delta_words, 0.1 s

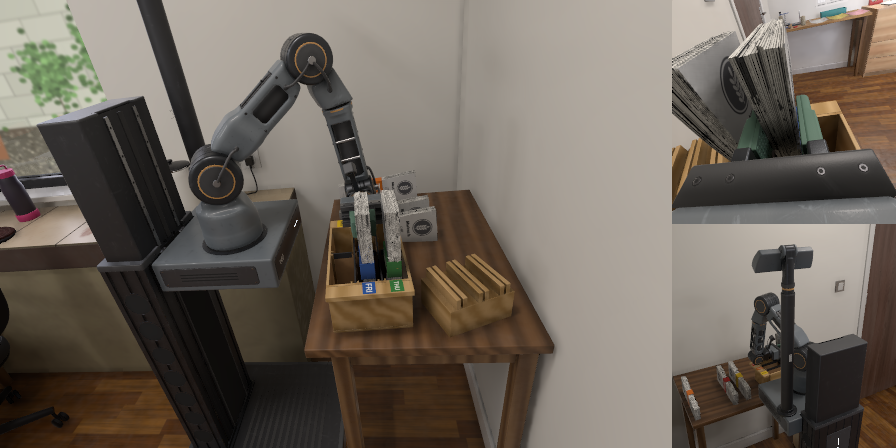R 11 394 684, -2 -1 -100, -100 1 2, 27. Base. Camera 606, -6 49 87, 99 12 0

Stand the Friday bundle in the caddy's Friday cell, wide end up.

R left 1 up 1 away 1 tipaway 0 close 6 B500500500
